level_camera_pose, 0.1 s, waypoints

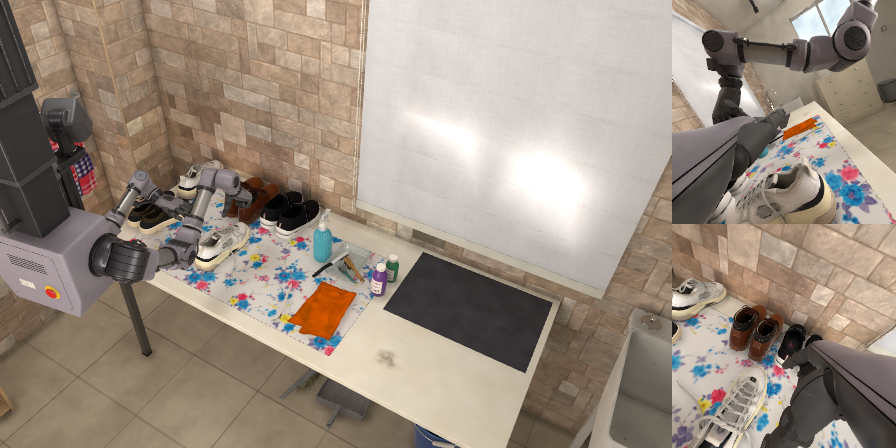R -374 1350 1702, -27 96 -3, 52 17 84, 72, tips 15 -12 123, 26 105 125, 5 44 74, -11 40 66, -27 38 59. L -584 1407 1658, 35 88 -30, -86 43 26, 28, tips 56 -104 74, 30 -140 101, 5 -153 102, -20 -145 97, -44 -122 85. Base. Camera 2333, 1 64 77, 100 -2 0
R407838676473596497552517584072t500500500i500500500m500500500r500500500l500500500 L354852665535588470414543526028t500500500i500500500m500500500r500500500l500500500 B500500500

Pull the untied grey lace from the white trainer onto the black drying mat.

R407847676473596497551517584071m500500501 L354862665535588469414543526028i500498498
